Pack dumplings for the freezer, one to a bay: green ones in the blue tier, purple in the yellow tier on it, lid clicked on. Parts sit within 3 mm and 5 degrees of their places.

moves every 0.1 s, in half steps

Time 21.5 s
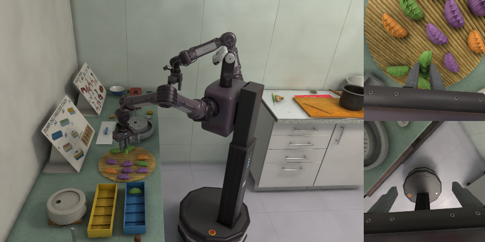C530 R499706704500600500553500585110e579613709 L433744585500600500432500427020e492642552

L537476395500468500500e559502443
L539492387500460500500e559506448
L540496389499456498500e558500458
L541498390497456499500e556496469
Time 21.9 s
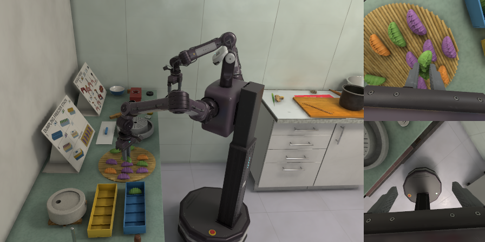C530 R499706704500600500553500585110e579613709 L441742561500600501457501410020e506642540

L542498388498456501500e554492477
L541498386500456500500
L541500386499456498500
L541500386497456499500
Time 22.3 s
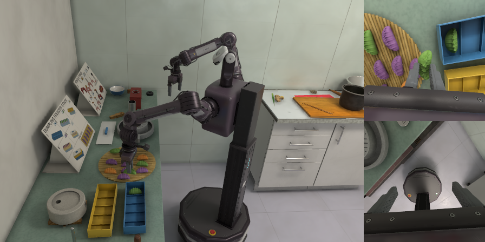C530 R499706704500600500553500585110e579613709 L450743536500600501490501401020e518640535

L540500389498458501500
L541502393500466500500
L537506398500474500500
L529514420498486501500
